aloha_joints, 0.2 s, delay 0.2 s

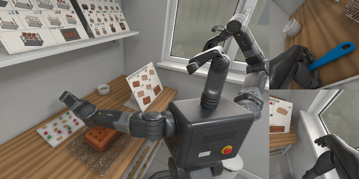R joints 126 50 -61 94 -92 115 -138, 422 -276 429, 0 0 -100, 100 0 0, 96, tips 15 -12 123, 21 106 124, 4 106 125, -13 107 122, -28 104 102. L joints 74 61 -61 29 111 -77 -78, 514 609 -4, 0 0 -100, -78 62 0, 17, tips 17 -24 107, 18 -68 108, 7 -44 65, -10 -42 58, -22 -41 52. Torso joints 250. Base. Camera -334 371 679, 84 -16 -52, -18 -98 0
[1.291, 1.058, -1.057, 0.507, 1.942, -1.338, -1.355, 0.18, 0.017, -0.024, 0.107, 0.018, -0.068, 0.108, 0.007, -0.044, 0.065, -0.010, -0.042, 0.058, -0.022, -0.041, 0.052, 2.197, 0.869, -1.062, 1.632, -1.613, 2.007, -2.402, 1.00, 0.015, -0.012, 0.123, 0.021, 0.106, 0.124, 0.004, 0.106, 0.125, -0.013, 0.107, 0.122, -0.028, 0.104, 0.102, 0.250, 0.000, 0.000, 0.000]

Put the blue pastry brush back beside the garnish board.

[1.306, 1.066, -1.057, 0.520, 1.933, -1.348, -1.341, 0.20, 0.017, -0.023, 0.106, 0.017, -0.071, 0.107, 0.007, -0.044, 0.073, -0.010, -0.041, 0.064, -0.022, -0.040, 0.058, 2.197, 0.869, -1.062, 1.632, -1.613, 2.007, -2.402, 1.00, 0.015, -0.012, 0.123, 0.021, 0.106, 0.124, 0.004, 0.106, 0.125, -0.013, 0.107, 0.122, -0.028, 0.104, 0.102, 0.250, 0.000, 0.000, 0.000]
